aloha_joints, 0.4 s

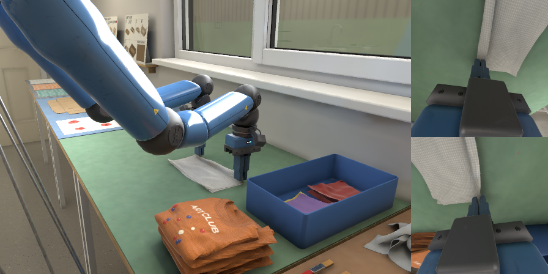R joints -18 33 66 1 -102 -71, 589 -47 807, -5 0 -100, 100 -1 -5, 6. L joints -4 28 74 0 -105 -86, 591 181 807, -5 0 -100, -100 0 5, 2. Torso joints 638. Base. Camera 38 -713 1209, 52 80 -32, 84 -54 0
[-0.065, 0.496, 1.284, 0.004, -1.832, -1.509, 0.02, -0.316, 0.571, 1.158, 0.012, -1.774, -1.244, 0.07, 0.638, 0.000, 0.000, 0.000]

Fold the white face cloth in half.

[-0.067, 0.510, 1.280, 0.001, -1.823, -1.514, 0.27, -0.312, 0.594, 1.133, 0.012, -1.767, -1.248, 0.28, 0.638, 0.000, 0.000, 0.000]
